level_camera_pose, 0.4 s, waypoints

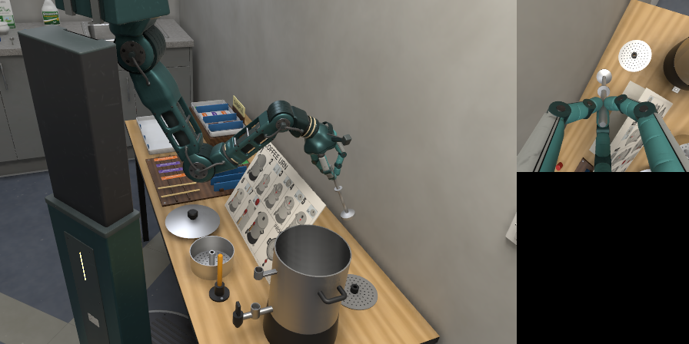R 253 643 1057, 45 89 -1, -85 43 -32, 4, tips 0 -9 151, 9 5 151, -9 5 151. Base. Camera 1734, 3 52 85, 100 -6 0
R563661514545589499415543468004t500500500i500500500m500500500 B500500500

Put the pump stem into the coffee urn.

R556637487544589490411541478006t500515490i479489486m521487485
